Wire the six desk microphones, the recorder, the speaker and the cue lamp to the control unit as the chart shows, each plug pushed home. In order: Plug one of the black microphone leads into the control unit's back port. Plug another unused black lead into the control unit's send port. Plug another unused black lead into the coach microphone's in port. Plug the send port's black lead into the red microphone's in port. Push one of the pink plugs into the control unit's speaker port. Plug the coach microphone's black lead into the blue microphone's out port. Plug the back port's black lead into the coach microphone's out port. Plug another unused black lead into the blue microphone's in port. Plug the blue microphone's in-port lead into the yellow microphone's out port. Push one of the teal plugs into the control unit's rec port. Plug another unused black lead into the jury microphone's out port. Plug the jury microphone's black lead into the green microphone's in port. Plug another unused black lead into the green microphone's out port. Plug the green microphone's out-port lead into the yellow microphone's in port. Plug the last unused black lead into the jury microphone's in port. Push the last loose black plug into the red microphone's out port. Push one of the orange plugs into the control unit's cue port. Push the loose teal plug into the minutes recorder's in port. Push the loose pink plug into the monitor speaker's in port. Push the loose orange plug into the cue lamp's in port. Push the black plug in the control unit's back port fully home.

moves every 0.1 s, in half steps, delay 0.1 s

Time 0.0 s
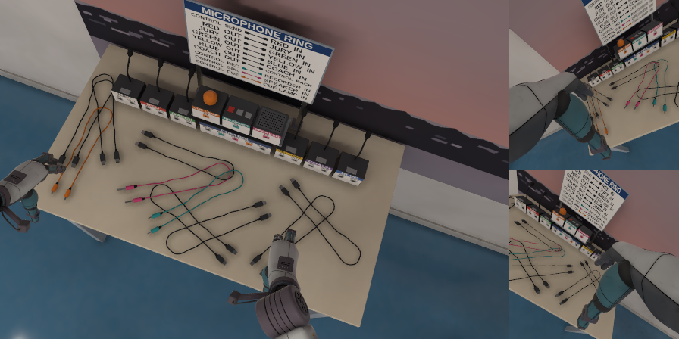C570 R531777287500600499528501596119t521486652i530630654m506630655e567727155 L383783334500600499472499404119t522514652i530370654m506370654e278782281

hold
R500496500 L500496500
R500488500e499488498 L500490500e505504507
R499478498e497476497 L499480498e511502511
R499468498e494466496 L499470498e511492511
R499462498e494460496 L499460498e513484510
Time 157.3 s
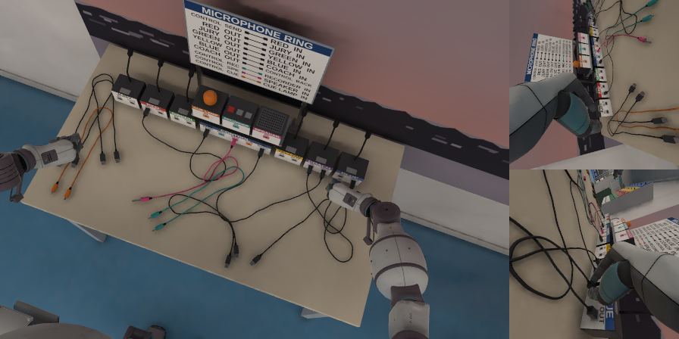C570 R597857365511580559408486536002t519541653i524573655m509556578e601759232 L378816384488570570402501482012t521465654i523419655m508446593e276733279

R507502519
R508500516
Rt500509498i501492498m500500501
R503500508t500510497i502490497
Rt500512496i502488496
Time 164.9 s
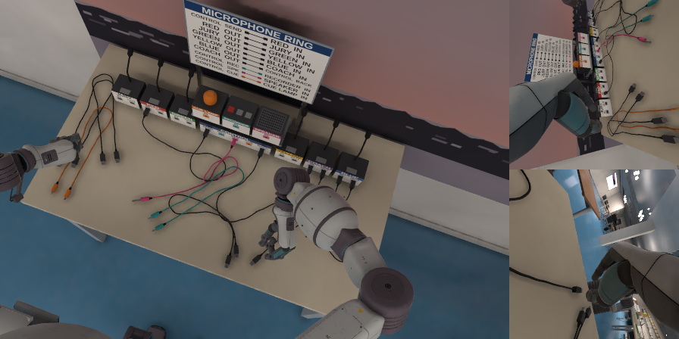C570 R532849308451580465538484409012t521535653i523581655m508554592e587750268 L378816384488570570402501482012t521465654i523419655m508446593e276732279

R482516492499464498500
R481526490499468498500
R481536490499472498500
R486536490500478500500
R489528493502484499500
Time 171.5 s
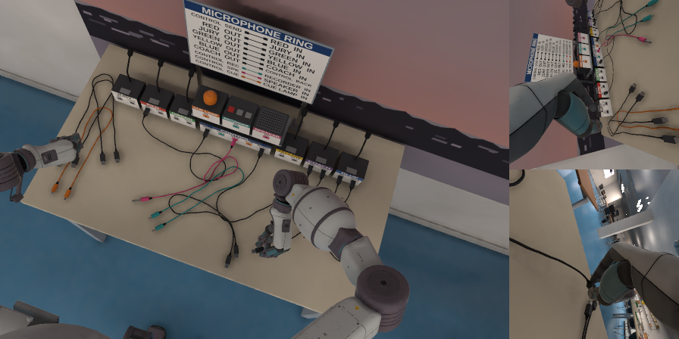C570 R530853310445580477516483403002t519542653i525573655m509556578e590753264 L378816384488570570402501482012t521465654i523419655m508446593e276732279

R509486512501540502500t502510497i501490496
R509490512500538500500t502512497i501488496
R511492517500538500500t503514496i502487496
R512494527501540502500t503515496i502487496
R514498533501540502500t503514496
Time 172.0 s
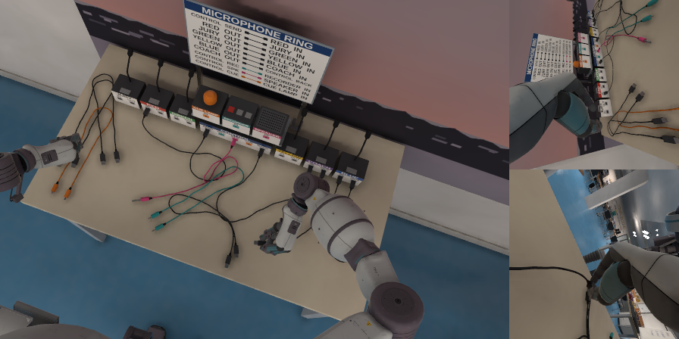C570 R532850315441581497482483403002t519542653i524572655m509556578e595752254 L378816384488570570402501482012t521465654i523419655m508446593e276732279

R516500539501538502500t503516495i502485495
R518500542503538501500t503517495i503484494
R516502543502540499500e508500482
R516502543500540500500e508500482
R517502545500540500500e508502482
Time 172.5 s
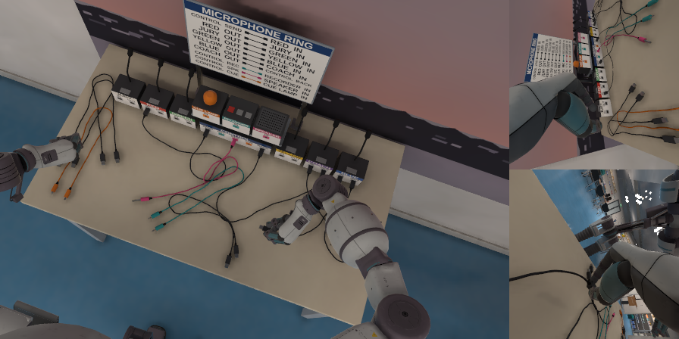C570 R536850327444581518449484415001t517542653i525572655m509556578e597753249 L378816384488570570402501482012t521465654i523419655m508446593e276732279

R516504543503540501500e508506480
R515502546503538501500
R515500546503538501500
R514504544502540499500
R516504543502540499500
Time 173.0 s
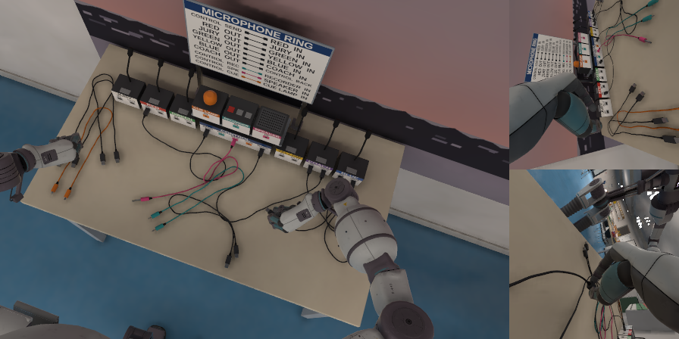C570 R540851340453580536424483438001t517542653i525572654m509556578e598754245 L378816384488571570402501482012t521465654i523419655m508446593e276732279

R514502544502540499500
R512502545502540499500
R513500546502540499500
R513502546503538501500
R512504545503538501500
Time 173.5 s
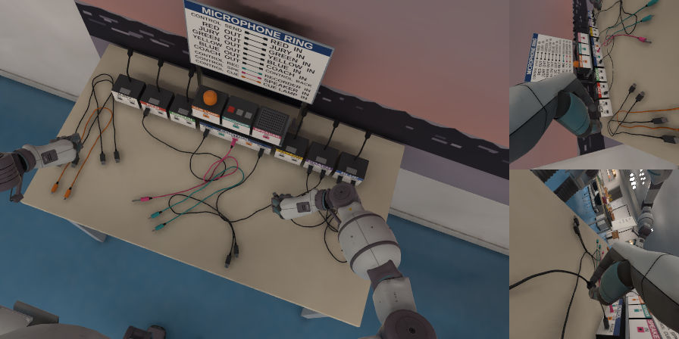C570 R545851352469581550406484469001t517542653i525572654m509556578e599755241 L378816384488570570402501482012t521465654i523419655m508446593e276732279

R512504545502540499500
R513500546502540499500t506517495i502486495
R511500547502540499500
R511502547502538499500
R511504547502538499500
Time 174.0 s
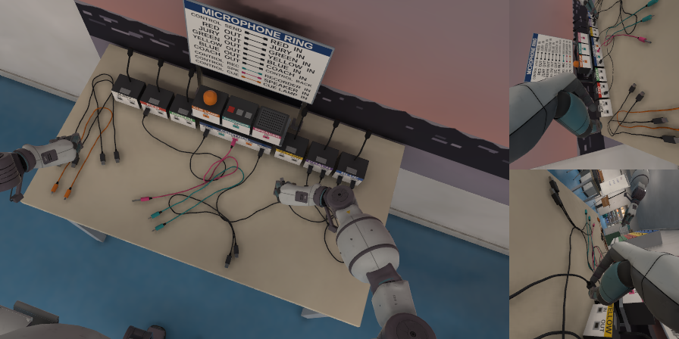C570 R549852365489581558401484503001t518542653i525572655m509556578e599756240 L378816384488570570402501482012t521465654i523419655m508446593e276732279

R513508546502534499500
R515514541502530499500
R517520534502526499500
R514522527502520499500
R511518519502512499500
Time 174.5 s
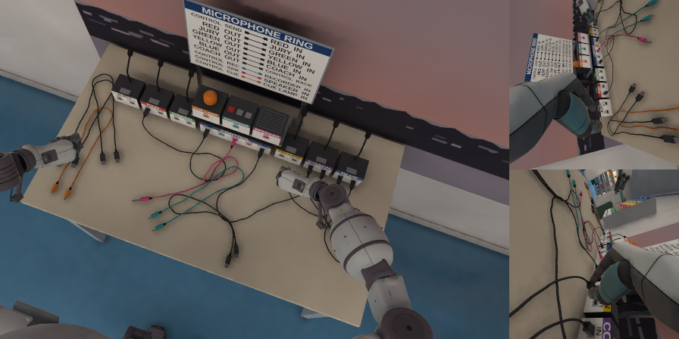C570 R554855375505581559406484529001t518542653i525572655m509556578e598758244 L378816384488571570402501482012t521465654i523419655m508446593e276732279

R507510512502506499500
Rt504511497i500492497
R500504500501502497500t504508498i500495498
hold
hold
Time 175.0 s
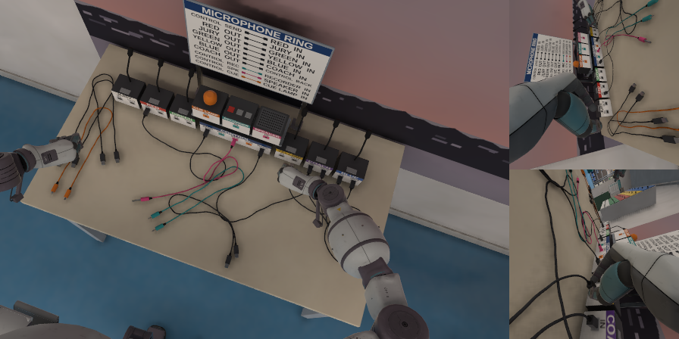C570 R556857378508580559407484534002t519542653i524573655m509556578e597759244 L378816384488570570402501482012t521465654i523419655m508446593e276732279

Rt503507498
hold
hold
R500498504499502498500
R501498508499504496500
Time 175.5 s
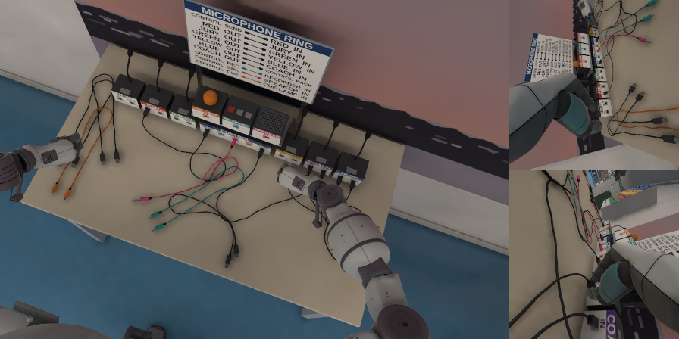C570 R556857378508580559407485534002t520542653i524573655m509556578e597759245 L378816384488570570402501482012t521465654i523419655m508446593e276732279

R502498512498506494500
R503500514497506492500t501508498
R502500516
R504498518
R507502514
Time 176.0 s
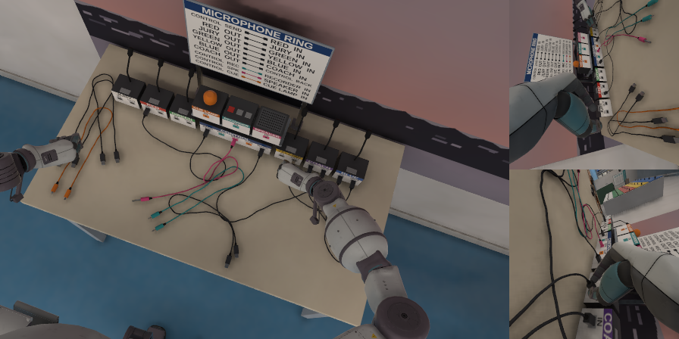C570 R556857381514580558408489537002t519542653i524573654m509556578e596755250 L378816384488570570402501482012t521465654i523419655m508446593e276732279

R507498514
Ri501493498
Rt501510497i501491498
Rt501512496i501490497
Rt501514496i501488496
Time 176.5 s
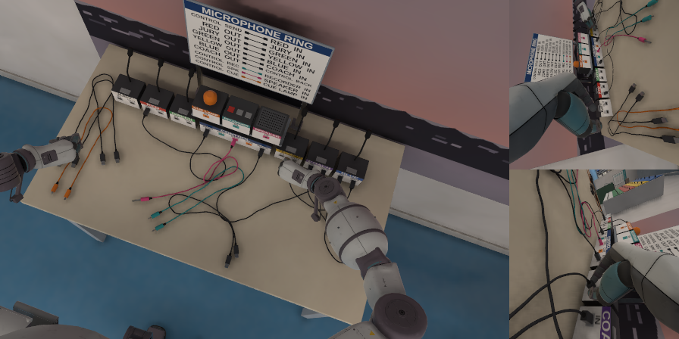C570 R557857382514580558408489537002t519542653i525573655m509556578e596755251 L378816384488570570402501482012t521465654i523419655m508446593e276732279

R501502504t502515495i502486495
Rt503520493i503481493m500500501
R502500506t504530488i505471487
R504502511t505531487i506470486
R506502515t505531487
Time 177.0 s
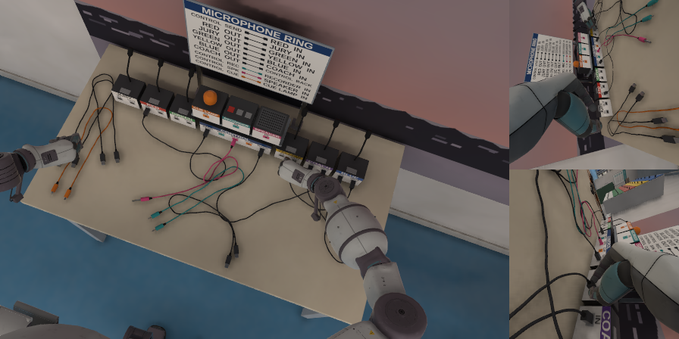C570 R558857383514580558408489538001t519543652i526572654m509556579e595755251 L378816384488570570402501482012t521465654i523419655m508446593e276732279

R504502518
R508502521
R508502521
R507504519t506531487i506470486m500500499
hold
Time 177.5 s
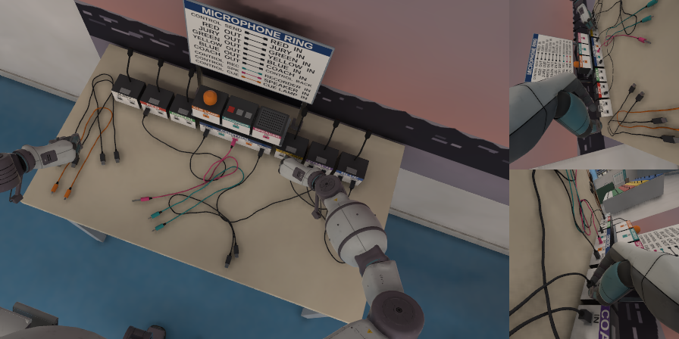C570 R558857385514581557408489537001t519543652i524572654m509556579e595756253 L378815384488570570402501482012t521465654i523419655m508446593e276732279

hold
R504502505t505529489i505472488
R499500498t504526491i504476490
R499500498t504523492i503478491
R499500498t505521493i504480492
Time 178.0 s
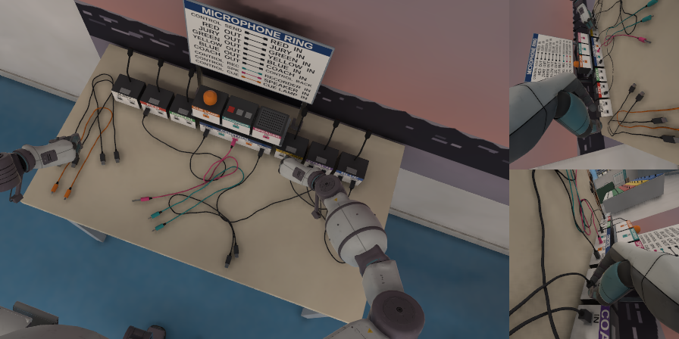C570 R558857384514580558408489538001t519542652i524572654m509556578e595755252 L378816384488570570402501482012t521465654i523419655m508446593e276732279

Rt505520494i504481493
Rt505517495i503484494
Rt503510498i500491497
Rt503511497i500489497
Rt502506499i501495499
Rt501500500i501499500
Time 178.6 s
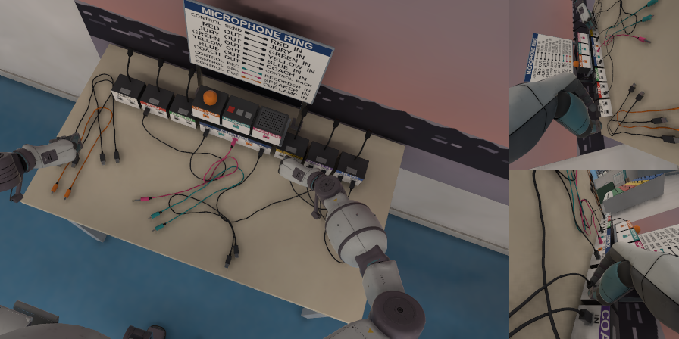C570 R558857384514580558408489538003t519541653i525573655m509556578e595755252 L378816384488570570402501482012t521465654i523419655m508446593e276732279

Ri501500500
Rt501500499i501500499
Rt501500499i501500499
Rt501499500i500501500
Rt501495500i500504500m500500501
Rt501495501i498506500m500499506
Rm500500507
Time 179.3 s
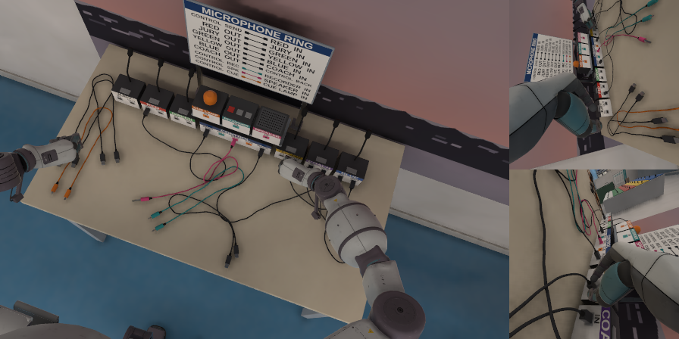C570 R558857384514580558408489538010t520536653i525578655m509555580e595756252 L378816384488570570402501482012t521465654i523419655m508446593e276732279

Rt501499500m500500507
R501498502m500501505
Rm500500503
R499492498m500500503
R495482491m500500503
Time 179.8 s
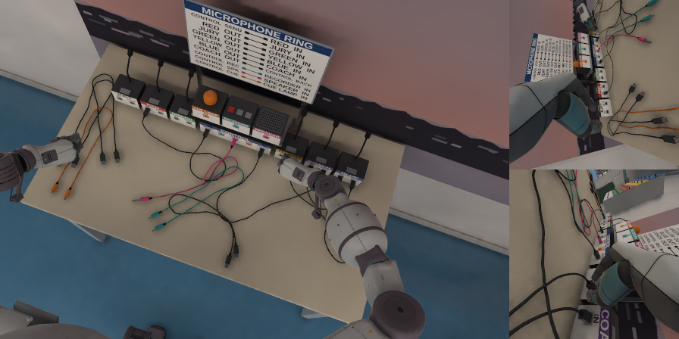C570 R558857384514580558408489538012t521536653i524581655m509555589e595755252 L378816384488571570402501482012t521465654i523419655m508446593e276732279

R489470481500498500500
R480466469500494500500m500500502
R468472459502486499500
R453480458502478499500m500499501
R441490460504470499500m500499501
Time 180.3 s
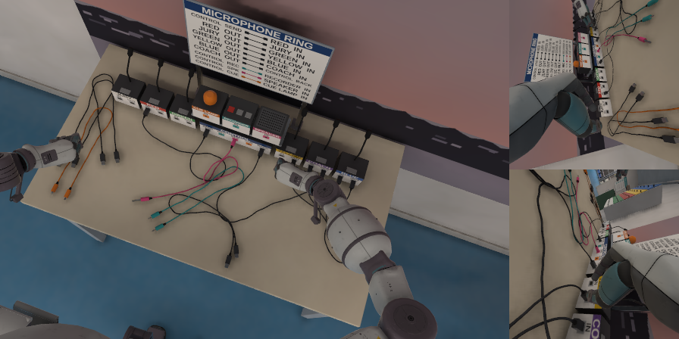C570 R551850376509580560405489529012t521535653i524581655m509555592e599749246 L378816384488570570402501482012t521465654i523419655m508446593e276732279

R434494465504464500500m500499501
R430500466504462500500e497516499
R426498467504462500500
R426498467504460500500
R428500467504460500500
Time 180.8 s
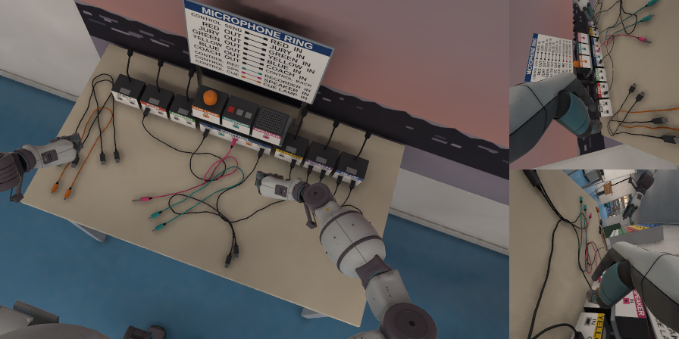C570 R532848367489577563401489496012t521535653i524581655m509554593e598753245 L378816384488570570402501482012t521465654i523419655m508446593e276732279

R429500469504462500500
R429498469504462500500
R428500467505462502500
R428500467503460503500
R429500469503460501500
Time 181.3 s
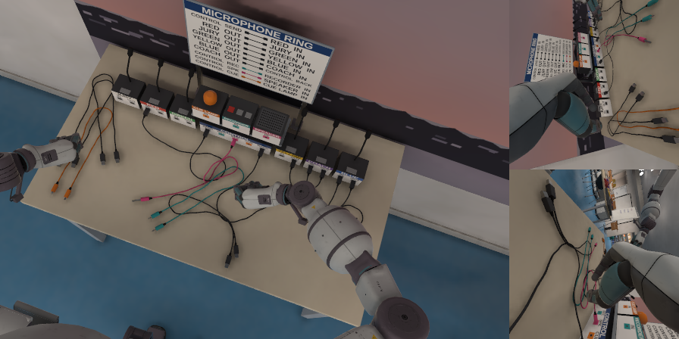C570 R512848358467574559408490462012t521535653i524581655m509554593e596757250 L378816384488571570402501482012t521465654i523419655m508446593e276732279

R428498471503462501500
R428498471503462503500
R427500469503462503500
R428498471503462503500
R427500469503462503500
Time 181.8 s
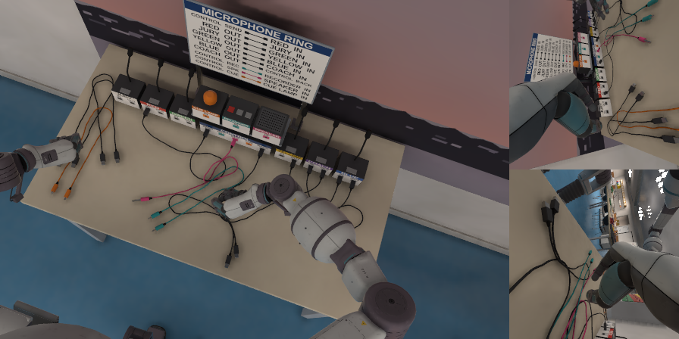C570 R492847349447571547427490433012t521535653i524581655m509554593e590760259 L378816384488570570402501482012t521465654i523419655m508446593e276732279

R428500471503460503500
R428500471501460504500e462506554
R426498472501462504500e461506557
R426498472501462504500e459508556
R428500471501462504500e452512556
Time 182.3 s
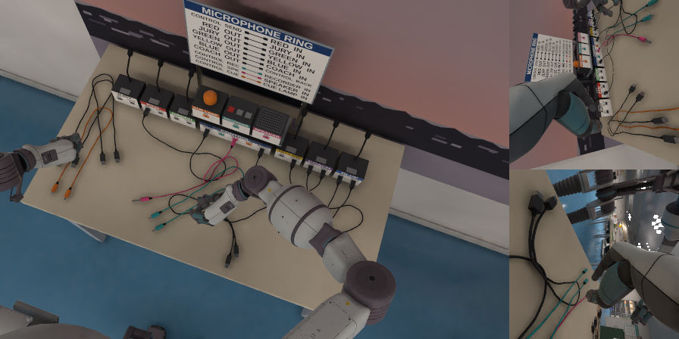C570 R473847341432567528454490412012t521535653i524581655m509554593e581762272 L378816384488571570402501482012t521465654i523419655m508446593e276733279

R432496476502462506500e450508557
R441500479502462506500e446510556
R453506483501462504500
R466504493501462504500
R473506497500462504500
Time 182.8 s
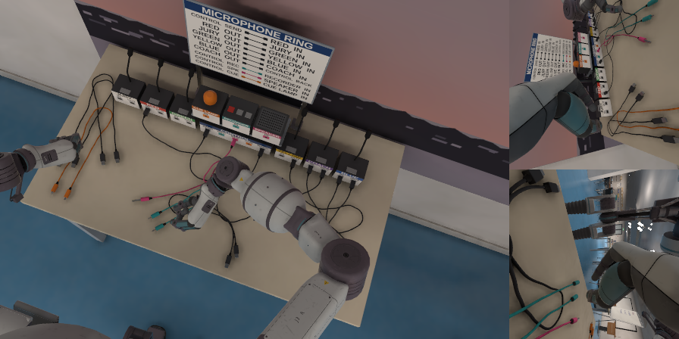C570 R459847335423564504487490401012t521535653i524581655m509554593e568765286 L378816384488570570402501482012t521465654i523419655m508446593e276732279

R477508496500462504500
R478506498500462504500
R478506498500460504500
R478508498499460503500
R478510498501462502500
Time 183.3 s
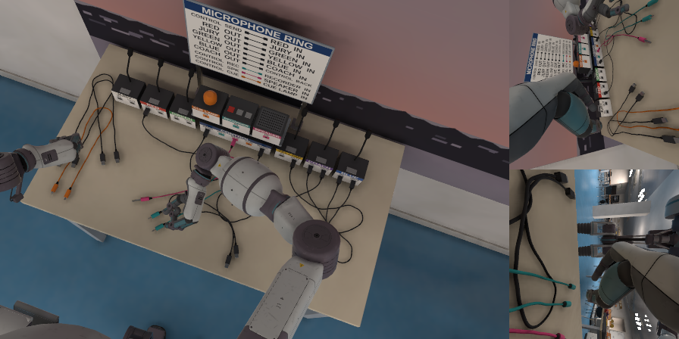C570 R453849333424560476523490403012t521535653i524581655m509554593e551767298 L378816384488570570402501482012t521465654i523419655m508446593e276732279

R475514496500464504500
R477522496499468503500
R477534496499472503500
R480538497501476502500
R483536495500484500500
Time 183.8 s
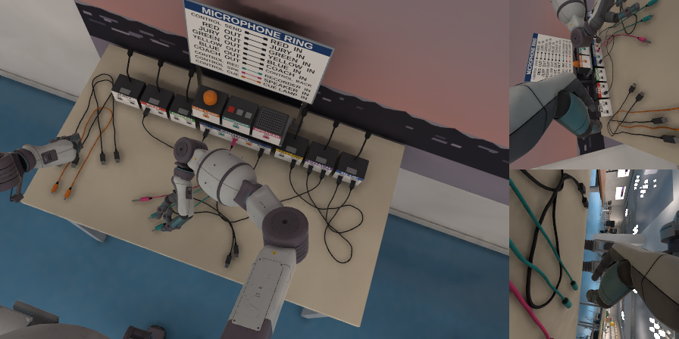C570 R448855331431557455549491413012t521535653i524581655m509554593e534772305 L378816384488571570402501482012t521465654i523419655m508446593e276732279

R490524497500490500500
hold
R499504498
hold
R500502500
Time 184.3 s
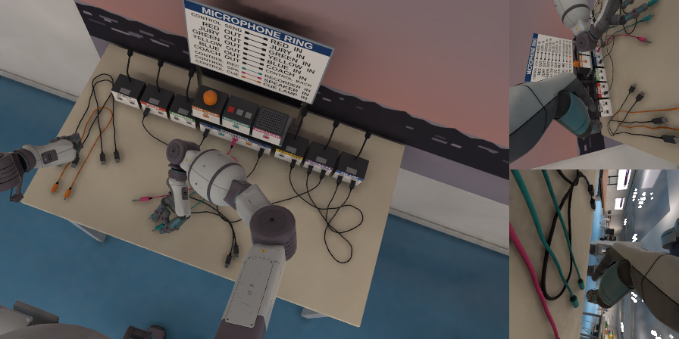C570 R447858330433557452553491415012t521535653i524581655m509554593e530774306 L378816384488570570402501482012t521465654i523419655m508446593e276732279

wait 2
R500502500
R500504500500502500500
R502508499499504498500e501496502
R503510501501504497500e503498501
R501510502502504499500e502502499
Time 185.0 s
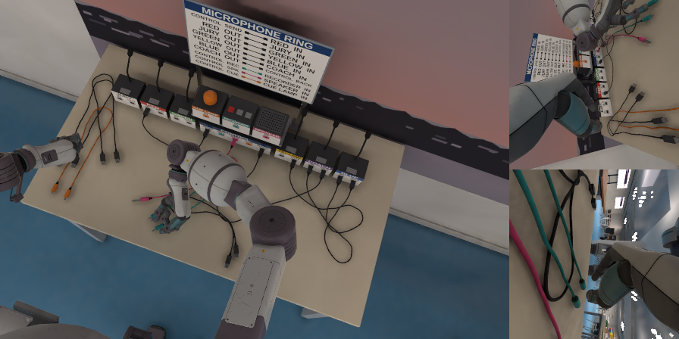C570 R447859331433557453551490415012t521535653i524581655m509554593e530773306 L378816384488570570402501482012t521465654i523419655m508446593e276732279

R500512500
R500510500
R500510500
R500510500
R500510500
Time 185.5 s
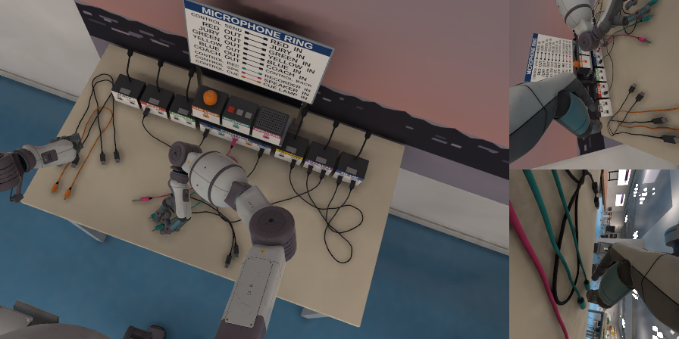C570 R447862331432557454550491414012t521535653i524581655m509554593e530775306 L378816384488570570402501482012t521465654i523419655m508446593e276732279

R500510500
R501508502
R500506500
R500504500
R500504500
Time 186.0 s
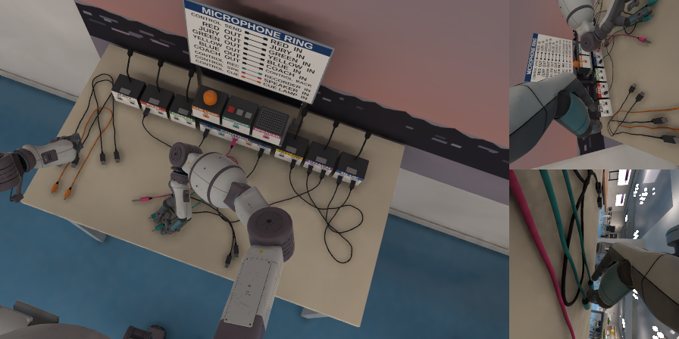C570 R447864331432557454550491414012t521535653i524581655m509554593e529776306 L378816384488570570402501482012t521465654i523419655m508446593e276732279

R500506500
Rt502500501
R500498500
hold
Rt503500500
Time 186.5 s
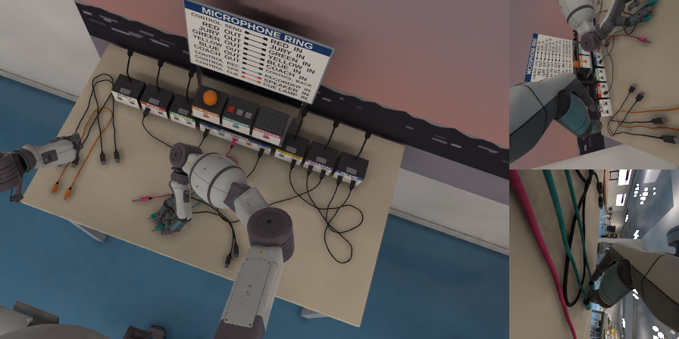C570 R447864331432557455550491414011t520536653i524581655m509554593e529776306 L378816384488571570402501482012t521465654i523419655m508446593e276732279

hold
Rt503499500
R500502500
R500504500
R500508500
R500510500t503499501
Rt504499501
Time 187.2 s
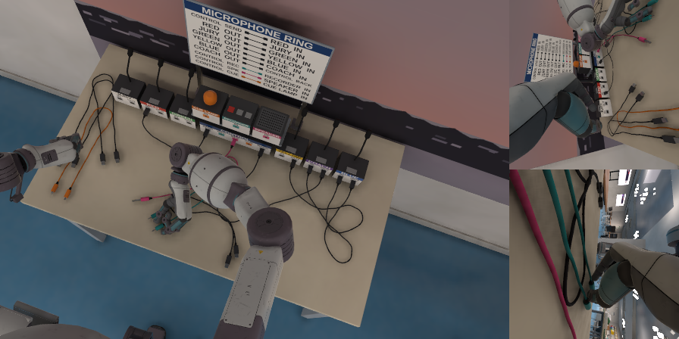C570 R447865331432557455550491414011t519536653i524581655m509554593e528776306 L378816384488570570402501482012t521465654i523419655m508446593e276732279

Rt506499501
hold
Rt507498501i499500500
Rt504503500i500498500
Rt503505500i500496500
Rt503505500
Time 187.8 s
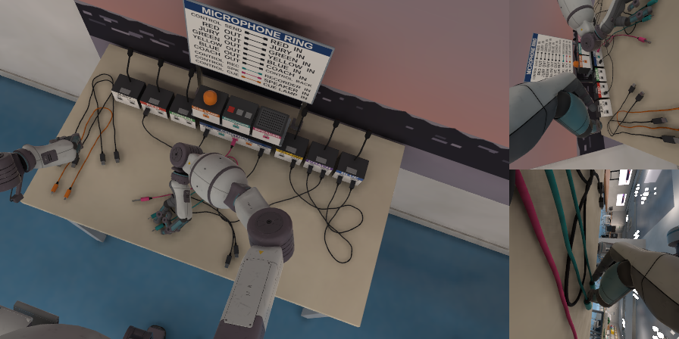C570 R447865331432557455550491414009t518538653i523580655m509554593e529777305 L378816384488571570402501482012t521465654i523419655m508446593e276732279

Rt503506500i500495500
Rt503506500i501495500
Ri501494500
Rt503505500i501493500
Rt502505500i501492499
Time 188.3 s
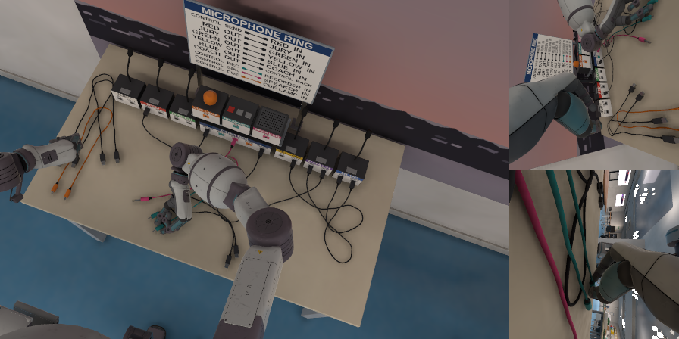C570 R447865331432557454550491414001t519544653i523577656m509554593e528777306 L378816384488570570402501482012t521465654i523419655m508446593e276732279

Rt502505500i501490499
R497508499t502503499i501492498
Rt503506498i502489497m500500498
Rt503510496i502486495m500499496
hold
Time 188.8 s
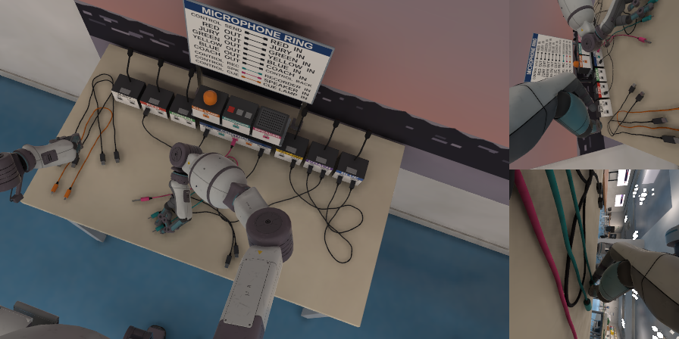C570 R447865331432557454550490414000t520546653i524575656m509554591e528777306 L378816384488570570402501482012t521465654i523419655m508446593e276732279

Rt503510497i503485495m500500496
Rt502509498m500500496
Rm500500496
Rm500500496
R498504501t503514496i503480494m500500496
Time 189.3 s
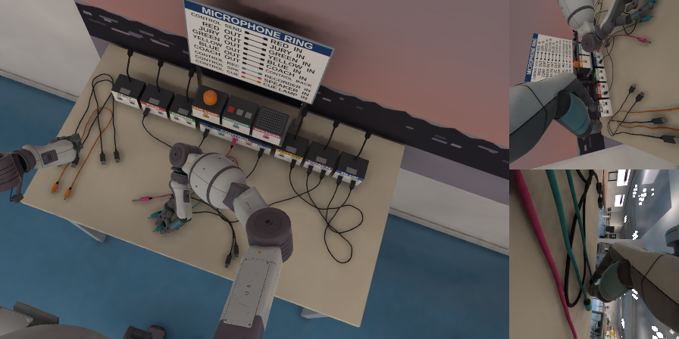C570 R447865331432557454550490414000t520547653i524575656m509554584e528777306 L378816384488570570402501482012t521465654i523419655m508446593e276732279

R498496501502504499500t503517494i504477492m500500496
R500484500502508499500i504477492m500501497
R503470501500514500500t503515495i503481494m500501498
R508466504501522502500t502510497i502487496m500501498
R514470508501530502500t503513496i503485495m500501498
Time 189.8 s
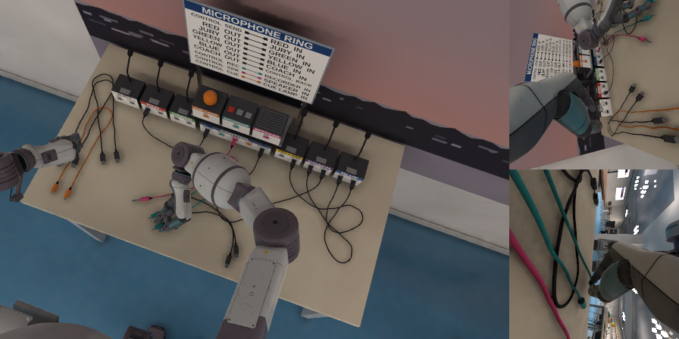C570 R447860331428558461541490410000t520546653i524573656m509555580e535774304 L378816384488570570402501482012t521465654i523419655m508446593e276732279

R517474511501534502500t503515495i503483494
R516476513499538503500t503517495i503482494
R515480512499540503500t503519494i503480493
R515482512499542503500
R516480513501542502500e567492456
